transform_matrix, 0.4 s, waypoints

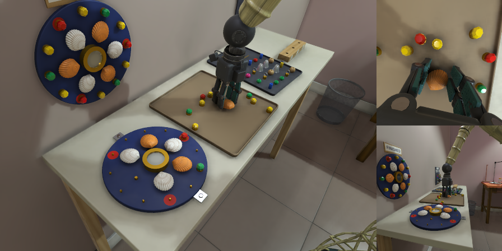R 719 -262 28, 0 0 -100, -64 -77 0, 46. Base. Camera 630 418 523, 21 -70 -69, -93 -35 6
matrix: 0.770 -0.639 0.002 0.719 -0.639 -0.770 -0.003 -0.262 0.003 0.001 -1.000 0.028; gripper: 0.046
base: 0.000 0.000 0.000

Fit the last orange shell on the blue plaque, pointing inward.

matrix: 0.775 -0.631 0.001 0.720 -0.631 -0.775 -0.002 -0.258 0.002 0.001 -1.000 0.053; gripper: 0.036
